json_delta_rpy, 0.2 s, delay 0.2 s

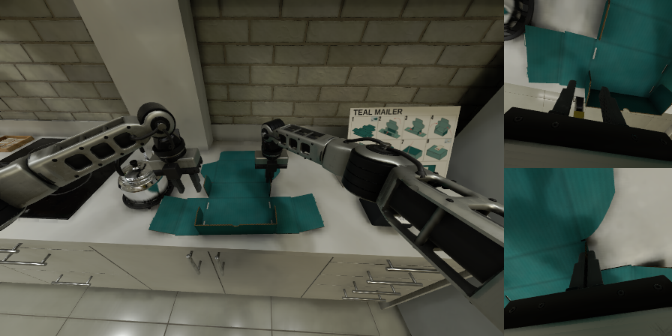R 584 -66 864, 1 0 -100, 2 -100 0, 2. L 451 180 960, -1 -9 -100, 1 -100 9, 40. Base. Head 0 41. Camera 124 0 1324, 75 0 -66, 0 -100 0

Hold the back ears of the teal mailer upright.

{"right": {"position": {"x": -7.3, "y": -0.3, "z": 6.9}, "rotation": {"roll": 0.2, "pitch": -7.9, "yaw": -0.1}, "grip": 0.00}, "left": {"position": {"x": 6.7, "y": -1.2, "z": -1.5}, "rotation": {"roll": 0.5, "pitch": 0.8, "yaw": 0.0}}}
